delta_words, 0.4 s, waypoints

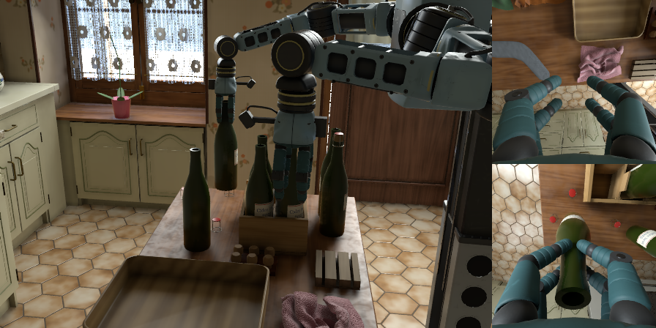R -59 424 1591, -1 100 0, -3 0 -100, 5, tips 20 -10 129, 19 11 130, -19 10 130, -19 -12 130. L 82 330 802, 0 100 0, 20 0 98, 33, tips 18 24 131, 19 -24 131, -19 -25 131, -19 25 131. Base. Camera 724, 0 34 94, 100 -1 0

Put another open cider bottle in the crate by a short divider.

R right 42 up 89 near 17 tipaway 0 close 5t498517491i500470481m500472482r500530482 L right 1 near 1 tipaway 0 close 1t500500500i500500500m500500500r500500500 B500500500
